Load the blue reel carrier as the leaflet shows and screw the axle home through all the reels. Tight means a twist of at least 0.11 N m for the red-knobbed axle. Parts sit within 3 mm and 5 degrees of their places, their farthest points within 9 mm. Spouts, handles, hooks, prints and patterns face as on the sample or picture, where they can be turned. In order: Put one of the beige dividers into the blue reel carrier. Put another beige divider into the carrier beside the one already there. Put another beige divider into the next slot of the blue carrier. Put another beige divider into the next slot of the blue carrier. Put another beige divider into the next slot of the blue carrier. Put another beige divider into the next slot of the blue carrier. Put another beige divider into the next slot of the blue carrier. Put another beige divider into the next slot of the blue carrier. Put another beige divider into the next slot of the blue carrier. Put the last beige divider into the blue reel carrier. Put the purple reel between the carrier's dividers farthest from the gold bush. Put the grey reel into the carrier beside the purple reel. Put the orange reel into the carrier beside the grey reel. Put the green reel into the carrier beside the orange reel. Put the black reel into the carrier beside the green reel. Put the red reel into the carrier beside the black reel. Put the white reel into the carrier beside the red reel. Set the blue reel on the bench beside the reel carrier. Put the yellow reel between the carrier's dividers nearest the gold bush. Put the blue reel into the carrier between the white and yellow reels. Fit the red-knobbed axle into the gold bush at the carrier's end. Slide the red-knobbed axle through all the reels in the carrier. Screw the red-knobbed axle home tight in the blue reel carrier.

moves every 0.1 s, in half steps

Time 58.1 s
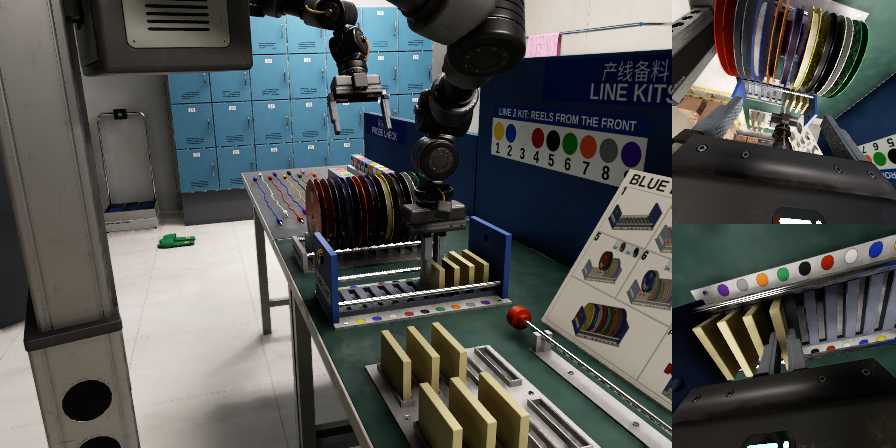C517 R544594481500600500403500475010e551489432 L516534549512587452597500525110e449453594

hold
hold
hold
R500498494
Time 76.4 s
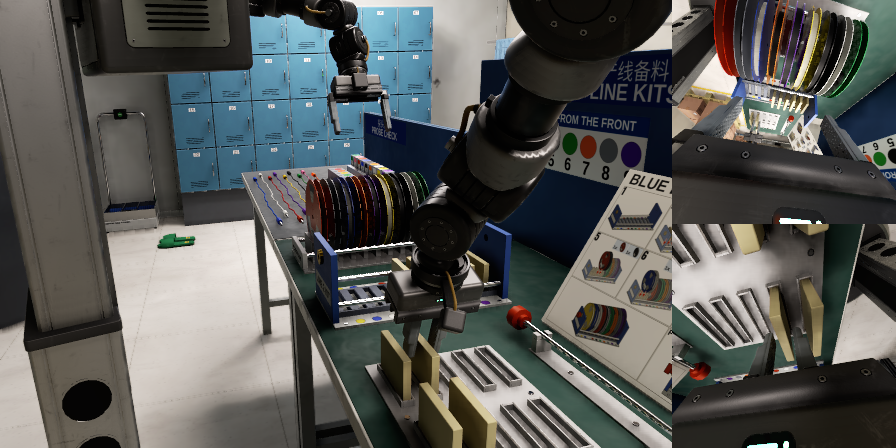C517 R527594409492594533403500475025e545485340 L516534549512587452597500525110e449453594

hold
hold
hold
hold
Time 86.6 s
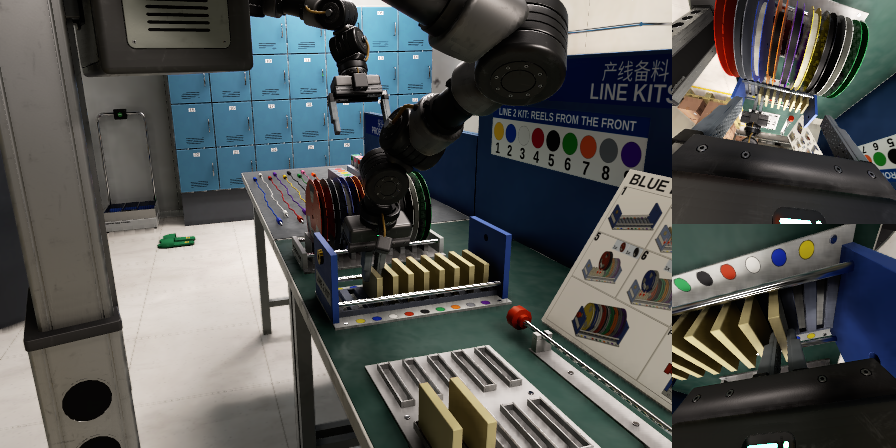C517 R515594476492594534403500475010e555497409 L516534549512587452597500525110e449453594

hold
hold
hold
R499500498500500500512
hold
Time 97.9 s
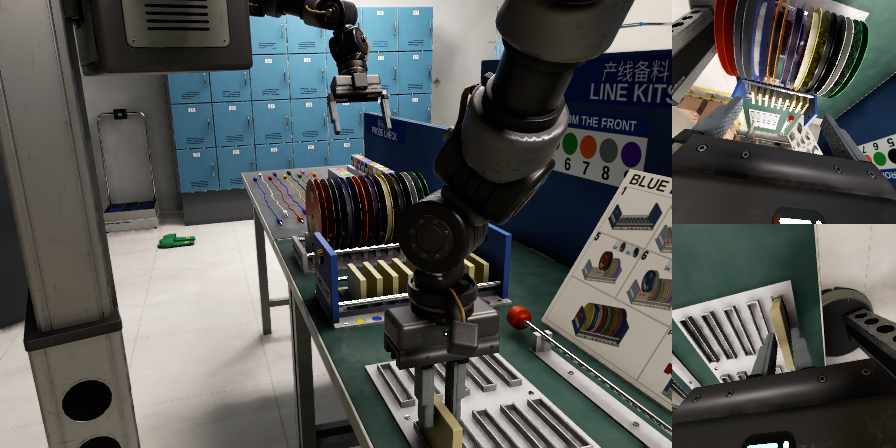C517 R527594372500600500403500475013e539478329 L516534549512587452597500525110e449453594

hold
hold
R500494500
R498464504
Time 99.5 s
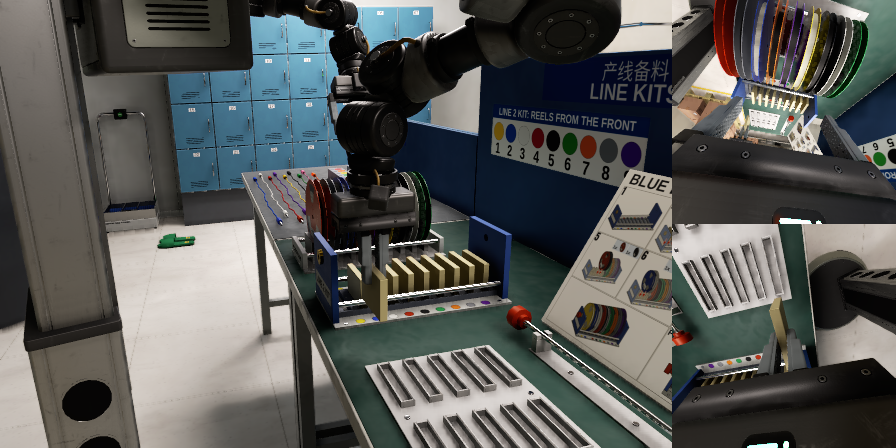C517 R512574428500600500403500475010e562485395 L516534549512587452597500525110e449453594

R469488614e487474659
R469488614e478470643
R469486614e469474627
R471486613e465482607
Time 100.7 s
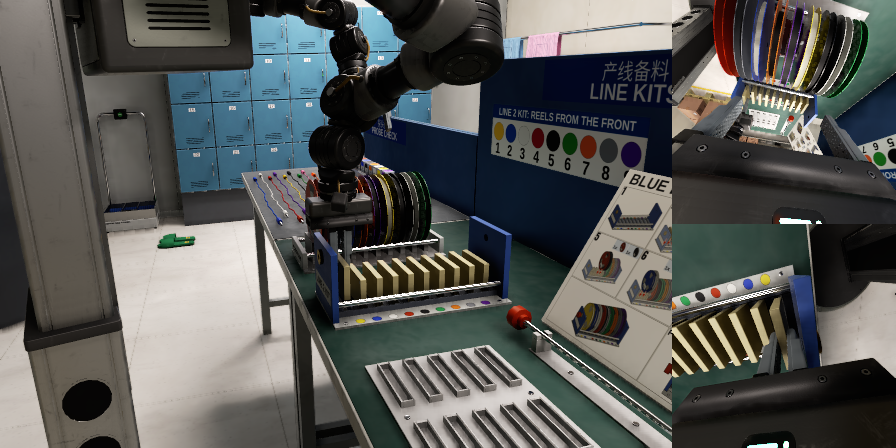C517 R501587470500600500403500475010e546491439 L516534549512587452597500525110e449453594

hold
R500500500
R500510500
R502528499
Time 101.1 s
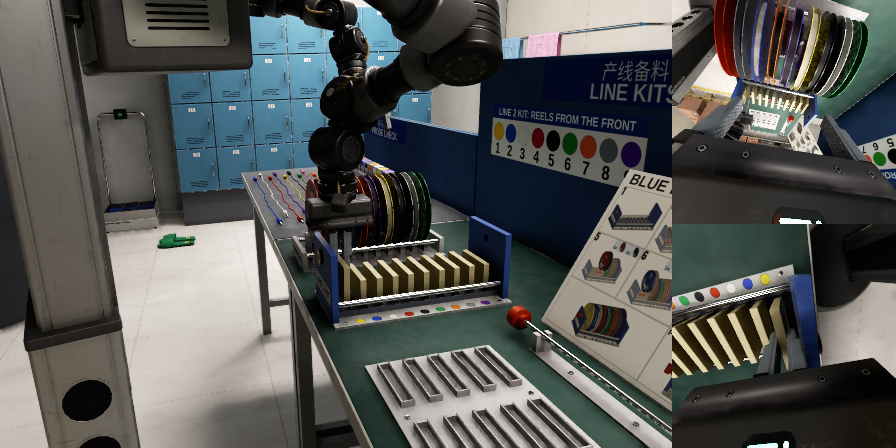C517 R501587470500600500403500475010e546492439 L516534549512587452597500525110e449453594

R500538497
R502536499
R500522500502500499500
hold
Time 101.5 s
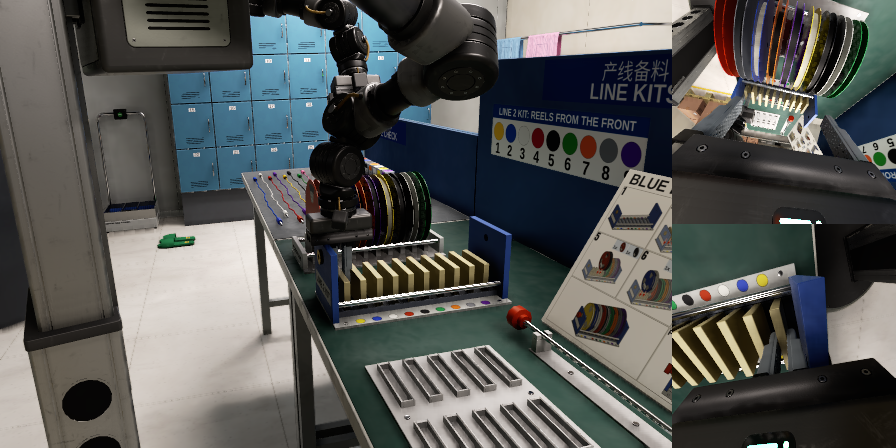C517 R501594470500600500403500475010e544496438 L516534549512587452597500525110e449453594

R500502500
hold
hold
R500502500500500500512
hold
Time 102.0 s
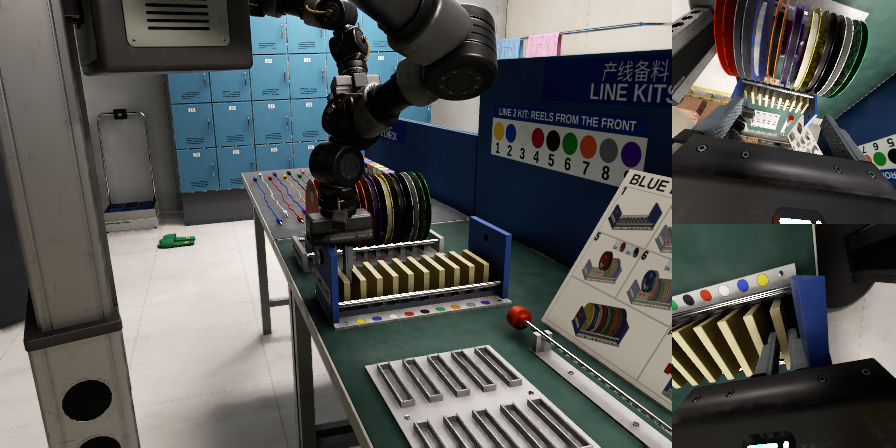C517 R502594470501600500403501475020e544496438 L516534549512587452597500525110e449453594

hold
hold
R494482490 L495512497500500500460
R500448476 L493538495500500500460
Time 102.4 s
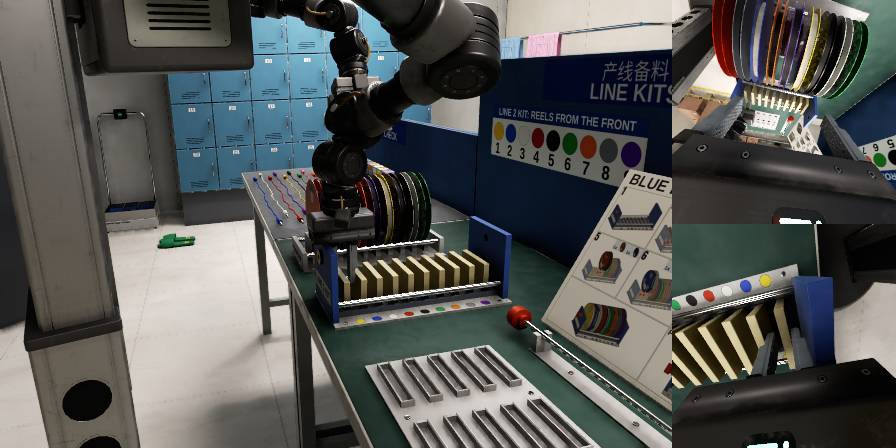C517 R502592470500600500403500475021e545496437 L516536549512587451597500525110e449454594

R508422451 L492564494500500500460
R515418426e550444460 L493580492502498499460
R521436402e553452439 L495580494502498499460
R525456386500500500500e549468416 L496568495500500500460
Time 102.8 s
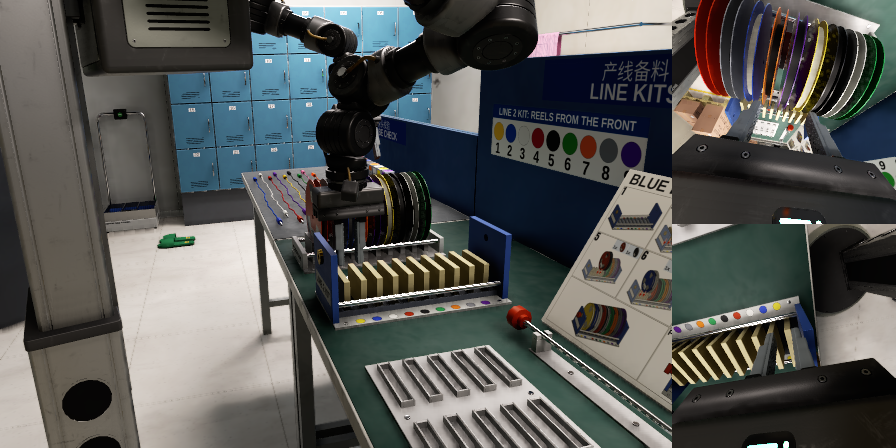C517 R505578455501600500403501475022e553486430 L515551548512587452597500525055e451462593

R537472384e546476394 L497546497500500500460
R549482389e543478376 L500524497500500500472
R569486406e537470362
R588490424e529464356
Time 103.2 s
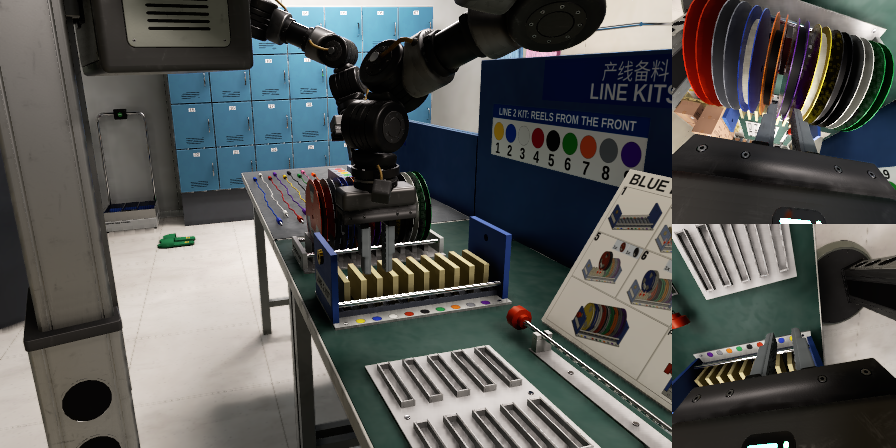C517 R517574434500600500403500475022e562481406 L515556548512587452597500525020e452466592

R605492444e518456365
R612496456
R618496462
R618496462
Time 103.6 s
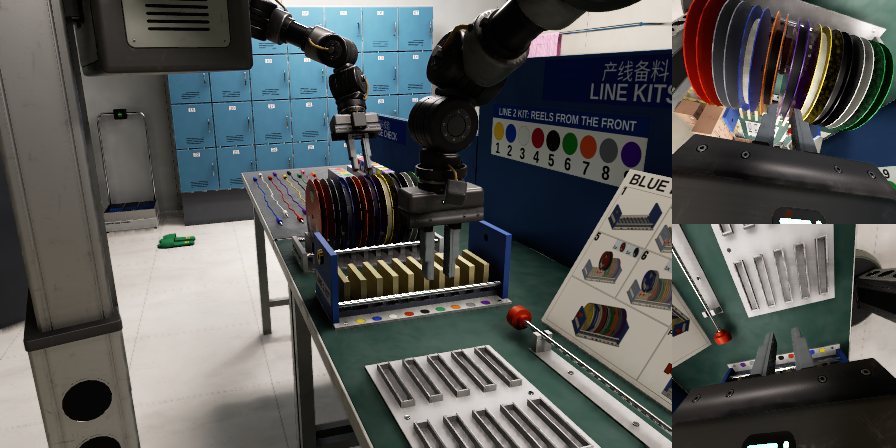C517 R536574426500600500403500475022e564473381 L515556548512587452597500525020e452466592

R618496462
R615496462
R615496464e496472464
R617496465
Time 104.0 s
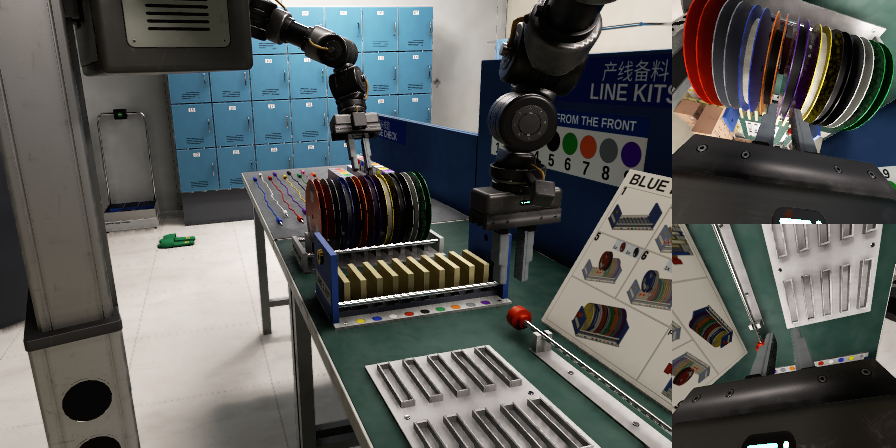C517 R563573417500600500403500475022e563468369 L515556548512587452597500525020e452466592

R610496465
R597496469
R567496477
R534498487
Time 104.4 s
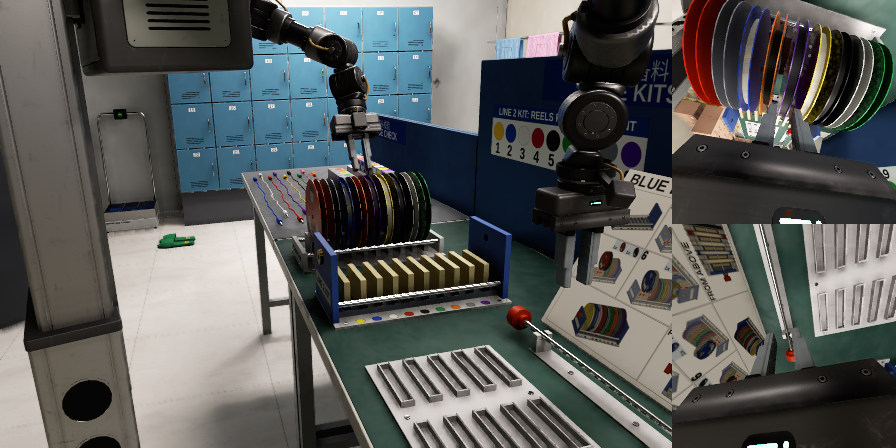C517 R580572412500600500403500475022e563465366 L515556548512587452597500525020e452466592

hold
hold
hold
hold
hold
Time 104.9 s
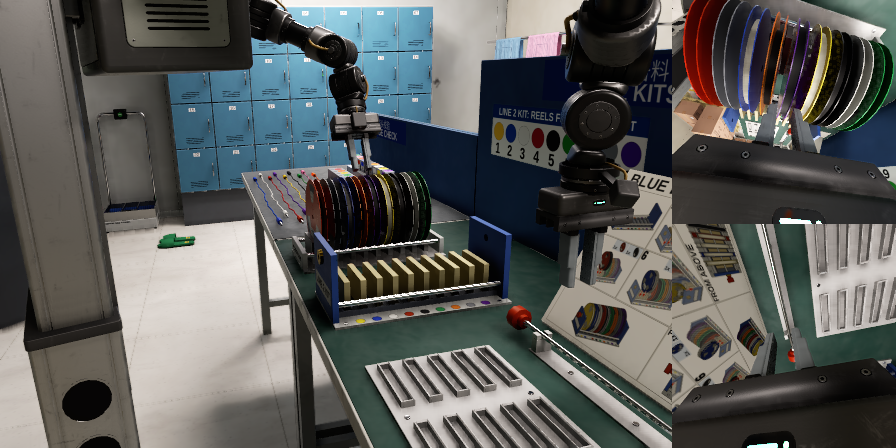C517 R580572412500600500403500475022e563465366 L515556548512587452597500525020e452466592

L501522502
L501542502
L500550500
L501538502
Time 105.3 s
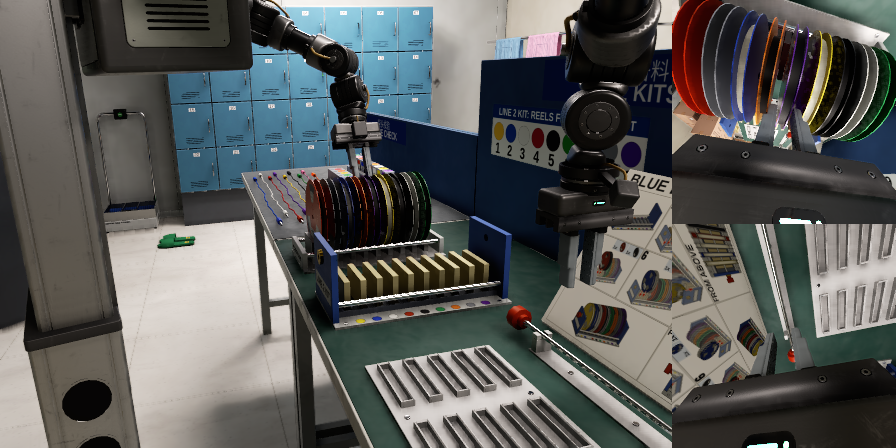C517 R580572412500600500403500475022e563465366 L515562548512587451597500525020e453470590

L501520502502500499500
hold
hold
L500500500500500500496
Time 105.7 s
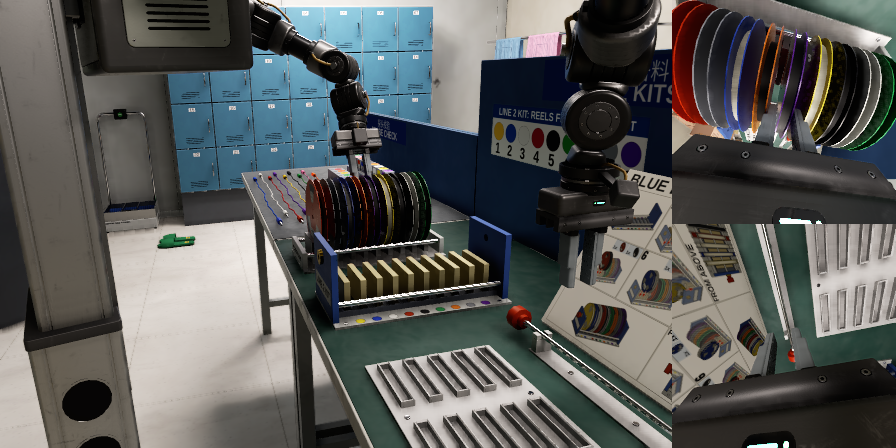C517 R580572412500600500403500475022e563465366 L516565548512587452597500525020e454472590

hold
hold
L500500500500500500496
hold
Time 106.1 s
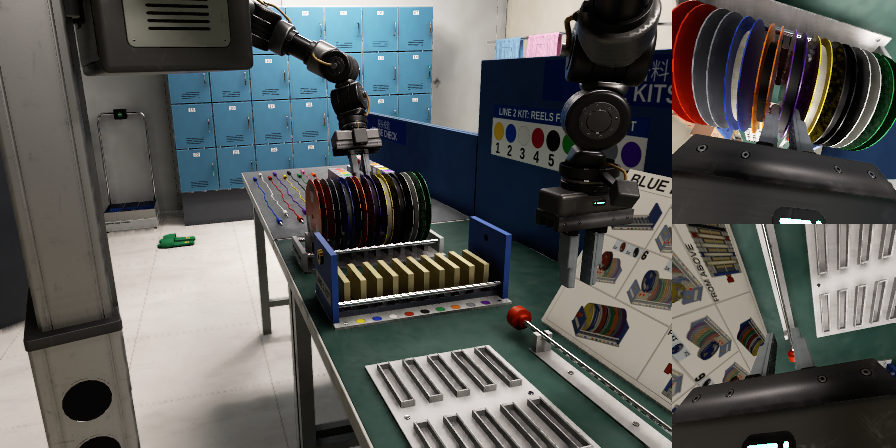C517 R580572412500600500403500475022e563465366 L516565548512587452597500525014e454472590

L499498498500500500496
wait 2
L502496499
L502474490
L506450479
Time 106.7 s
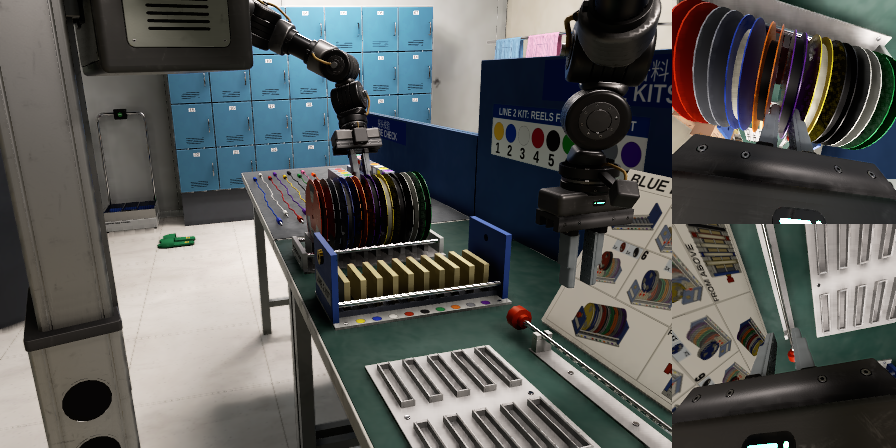C517 R580572412500600500403500475022e563465366 L516564548512587452597500525014e454471590

L508424469
L507410462e501452507
L509398458e501440504
L510396457e506444500
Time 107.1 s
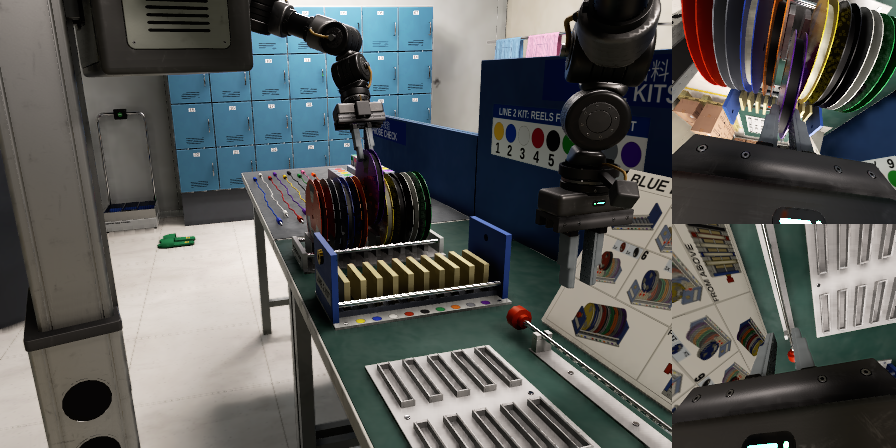C517 R580572412500600500403500475022e563465366 L517547541513587452597500525014e454462591

Re499498498 L512394455e509442498
L513398454e515446493
L522402446e525446489
L533414437e540456476
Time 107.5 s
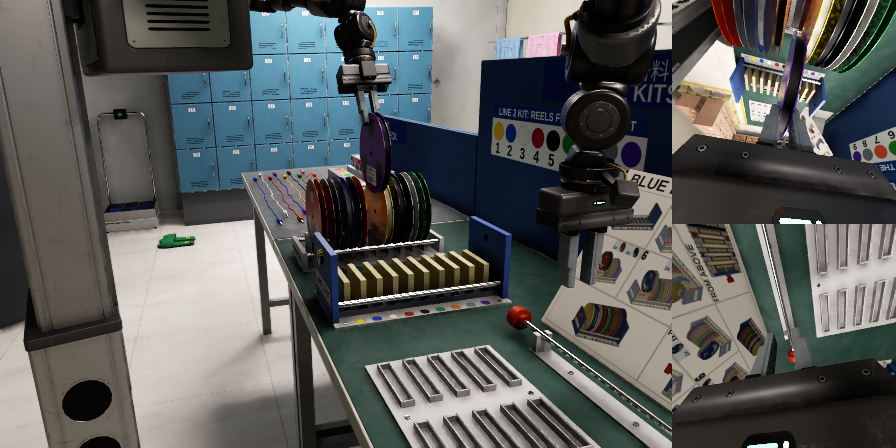C517 R580572412500600500403500475022e563465366 L520526531512587452597500525014e457450590

L551446424e563472459
L565480420e576490447
L577514421e582508439
L579534426
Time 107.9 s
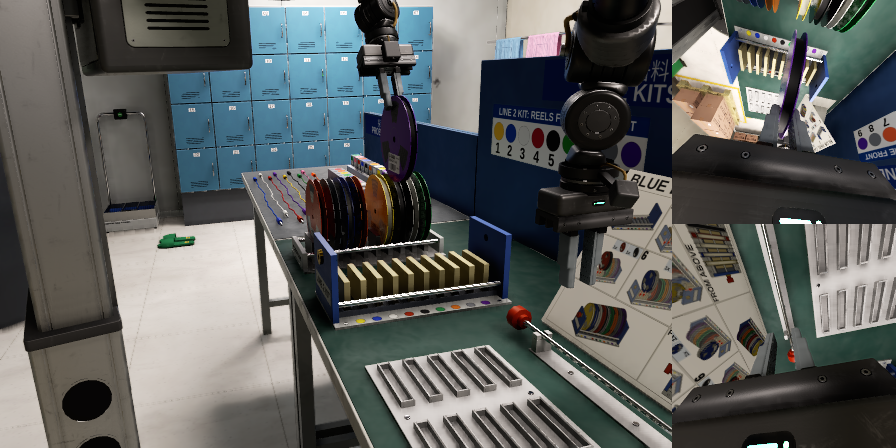C517 R580572412500600500403500475022e563465366 L533520516512587452597500525014e471447580

L576546429
L575550430
L575554430
L574556433
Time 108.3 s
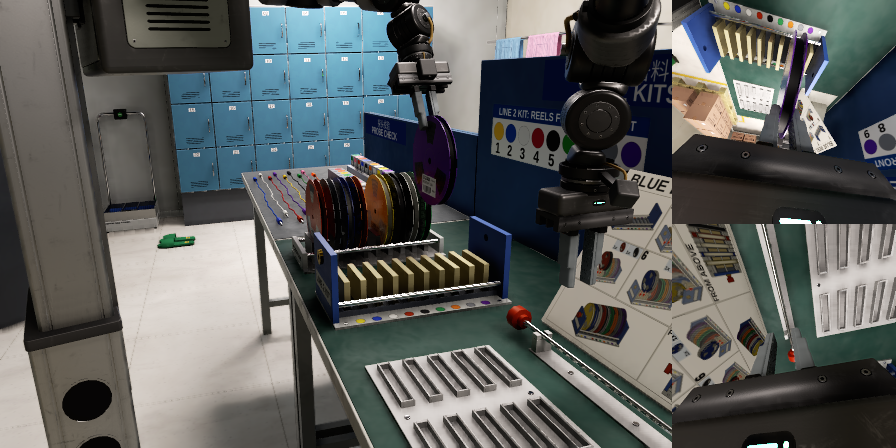C517 R580572412500600500403500475022e563465366 L548530502512587452597501525014e486454564

L567560442
L556564452
L538562467
L524556479
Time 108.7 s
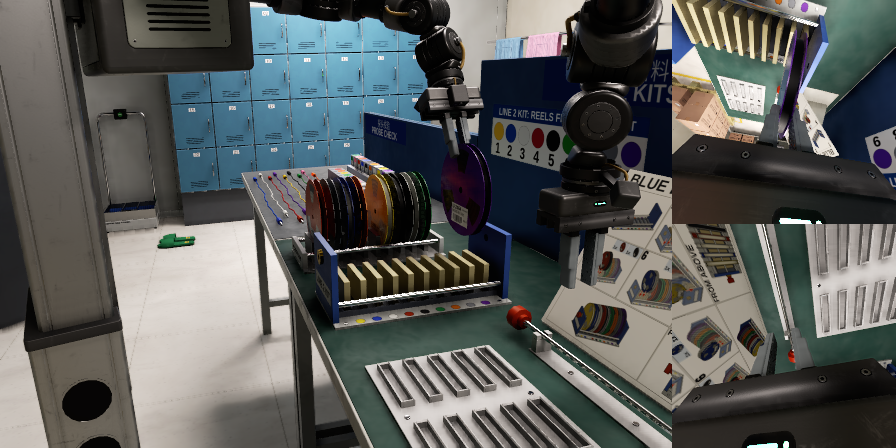C517 R580572412500600500403500475022e563465366 L560542491512587452597501524014e496462548

L512544492
L503532497
L500516500
L500506500
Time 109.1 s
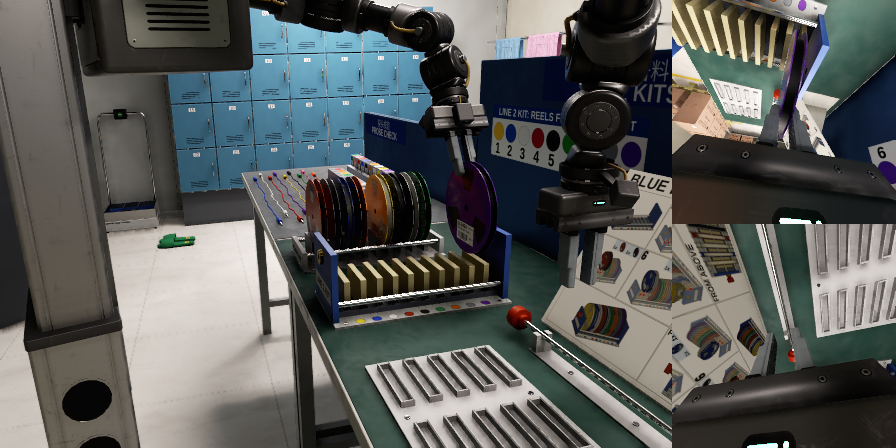C517 R580572412500600500403500475022e563465366 L561549490512587452597500525014e497467544

hold
hold
L498524501
L498548501499500498500
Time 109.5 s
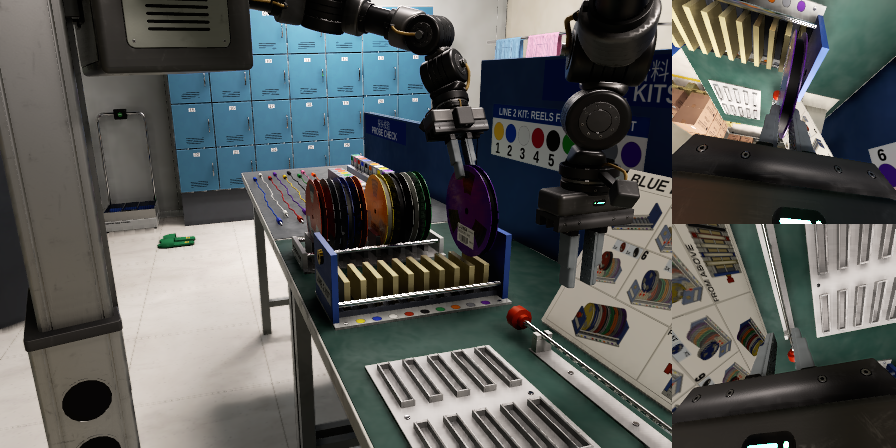C517 R580572412500600500403500475022e563465366 L561551490512587452597500525014e497468544

L498566501
L500562503
L500552500
L500538500
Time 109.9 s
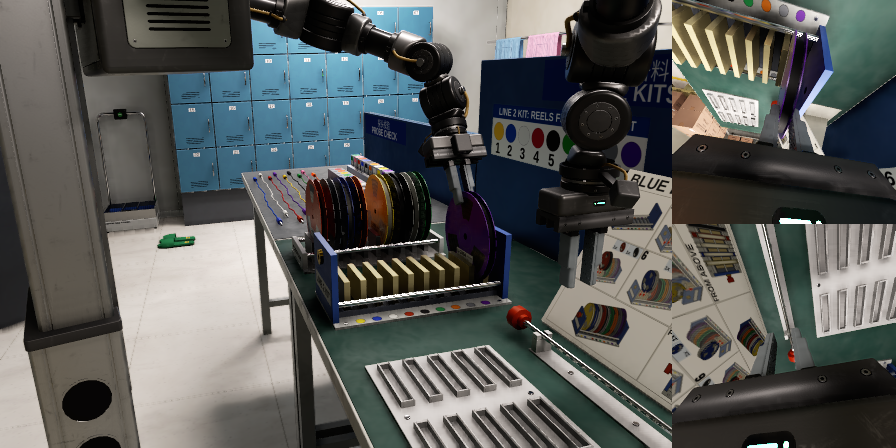C517 R580572412500600500403500475022e563465366 L561564490513586451597500525014e497476540

L500518500
hold
hold
hold
L500504500500500500510
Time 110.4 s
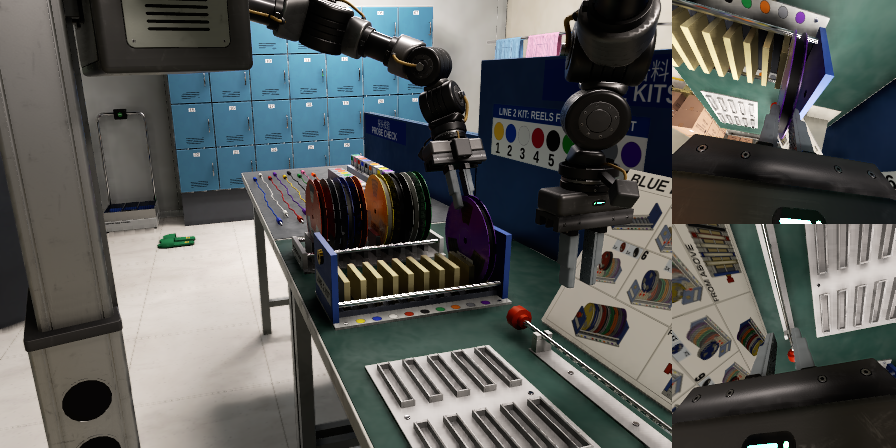C517 R580572412500600500403500475022e563465366 L561565490513586451597500525014e497478539

L500504500500500500506
hold
hold
L498496504
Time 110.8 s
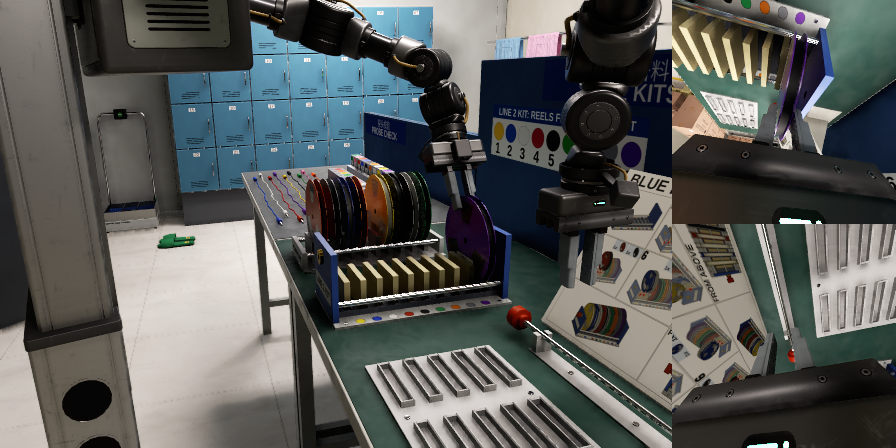C517 R580572412500600500403500475022e563465366 L561566490513586451597500525020e497478539

L488480529e495476536
L476462558e481462569
L459454581
L439456585501500502500
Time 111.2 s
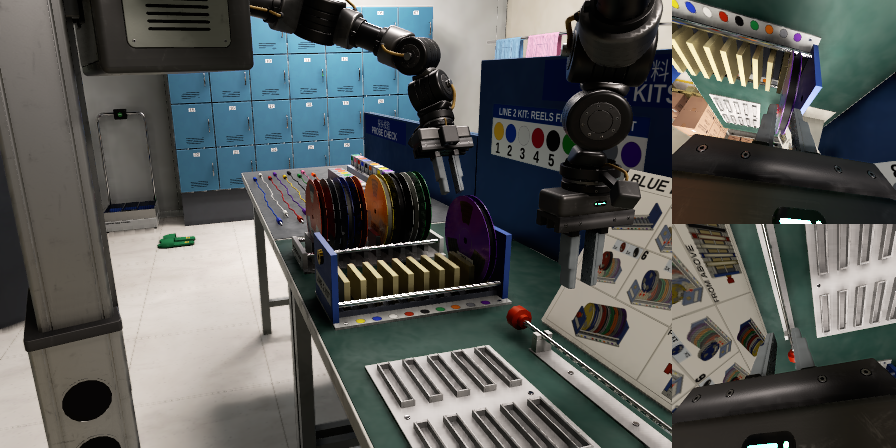C517 R580572412500600500403500475022e563465366 L555559502513587452597499525020e493472551

L420468579504500502500
L410478570508500503500
L400490562510500502500
L398492556510500502500
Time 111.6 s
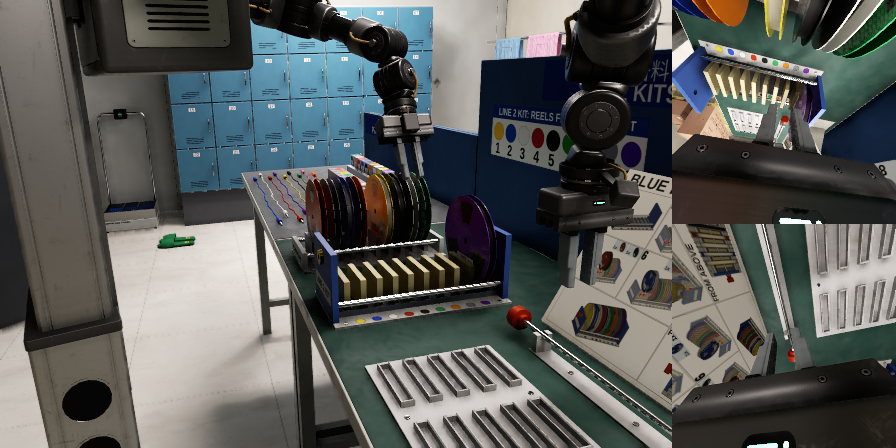C517 R580572412500600500403500475022e563465366 L537555516512589457597499525020e480467570

L395496553508500503500e430482571
L397496555508500503500e427478566
L395498556508500503500e429482559
L395496556508502503500e424484555
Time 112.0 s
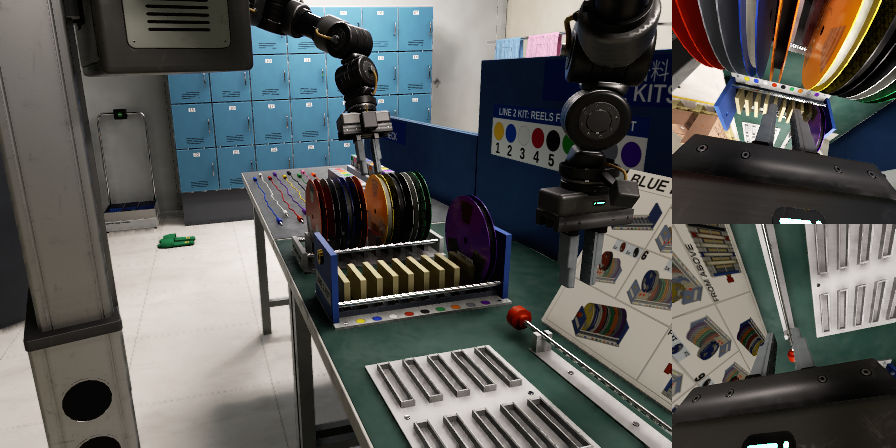C517 R580572412500600500403500475022e563465366 L516554527511592462597499526020e465464584

L395498556508502503500e424482550
L398500556508500503500e424484544
L414506553507500502500e426496537
L434510546e437502528
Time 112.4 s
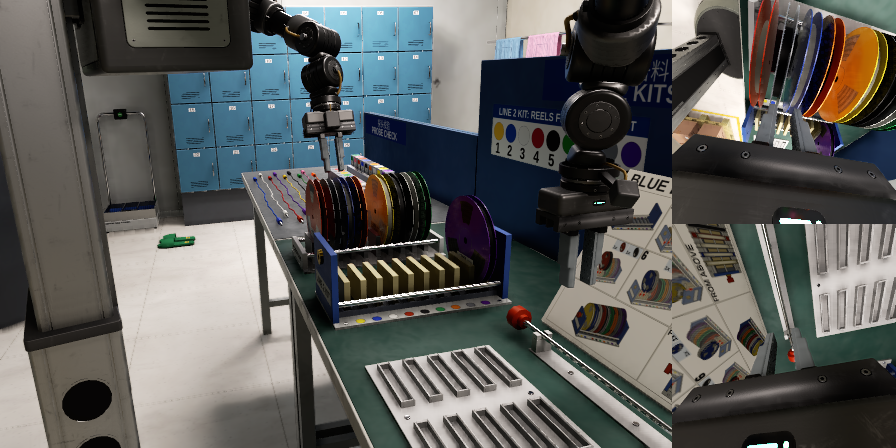C517 R580572412500600500403500475022e563465366 L499554536510594467597499525020e449461594

L464510529
hold
L500500500
hold
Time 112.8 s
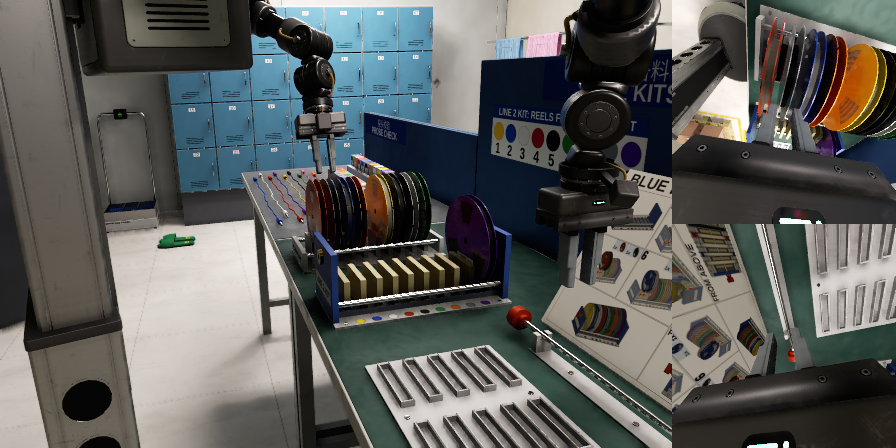C517 R580572412500600500403500475022e563465366 L494555540509594467597499525020e444461596

hold
hold
L500524500
L500544500
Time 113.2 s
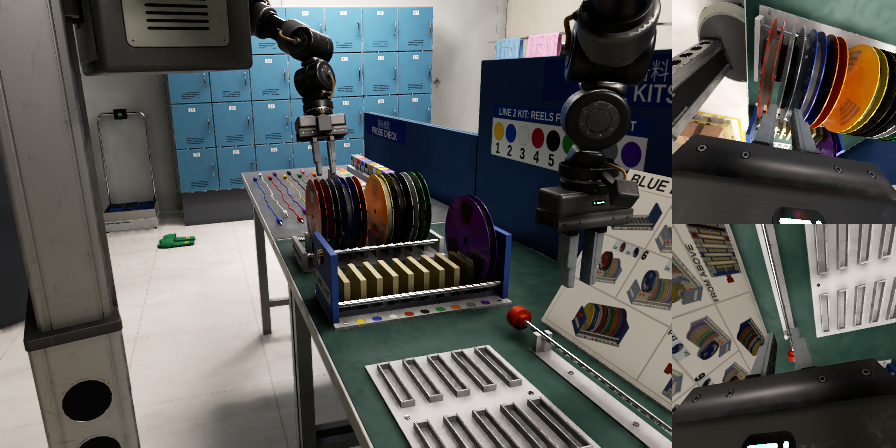C517 R580572412500600500403501475022e563465366 L494558540509594467597499525020e444462595

L500550500500500503500
L500538500
L500520500
hold
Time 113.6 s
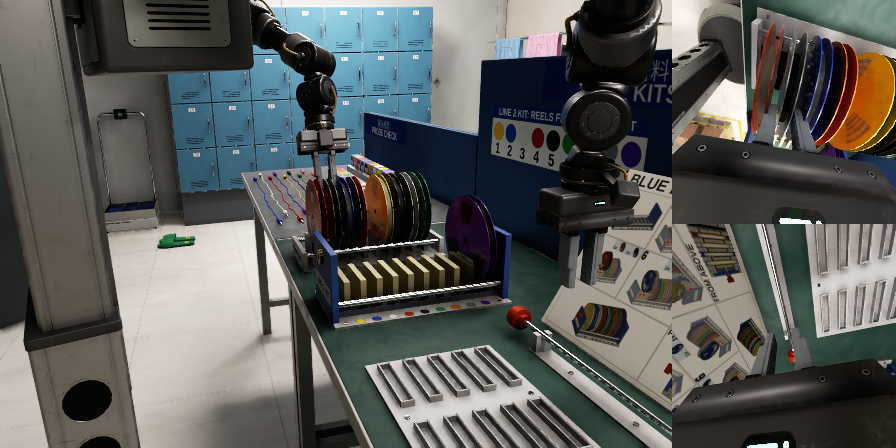C517 R580572412500600500403500475022e563465366 L495565540508594467597500525020e446467594

L500500500
L500500500500500500496
hold
L502500499500500500496
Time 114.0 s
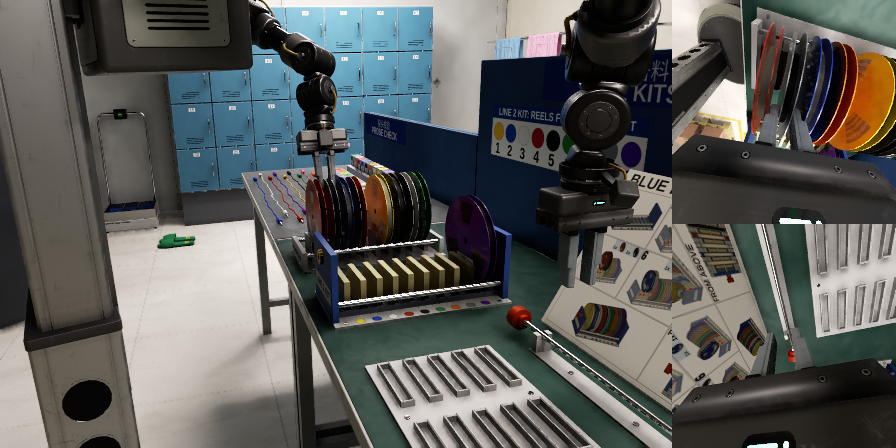C517 R580572412500600500403500475022e563465366 L495565540508594467597500525014e446468594

hold
L499500498500500500496
hold
L499494496
L503464485
